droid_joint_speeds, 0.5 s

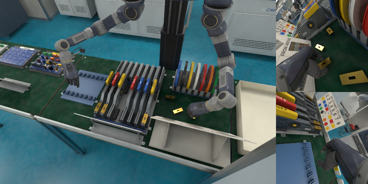R joints 89 59 -71 74 86 -75 -73, 444 -497 943, 13 -13 -98, 71 71 0, 16, tips 15 25 124, 15 68 125, 6 43 74, -10 40 66, -21 39 59. L joints 75 30 -76 84 66 -89 -85, 396 237 820, 0 0 -100, -9 100 0, 18, tips 15 -24 124, 15 -69 125, 6 -43 74, -10 -40 66, -22 -39 60. Torso joints 640. Base. Camera 935 117 1716, -55 -23 -80, -30 95 -7

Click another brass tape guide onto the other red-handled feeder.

[0.00, 0.00, 0.00, 0.00, 0.00, 0.00, 0.00, 0.84, 0.000, 0.000, 0.000, 0.000, 0.000, 0.000, 0.000, 0.000, 0.000, 0.000, 0.000, 0.000, 0.000, 0.000, 0.000, 0.00, -0.01, 0.00, 0.00, -0.01, 0.00, -0.01, 0.92, 0.000, -0.012, 0.000, 0.000, 0.020, 0.000, 0.000, 0.000, 0.000, 0.000, 0.000, 0.000, 0.000, 0.000, 0.000, -0.001, 0.000, 0.001, 0.000]
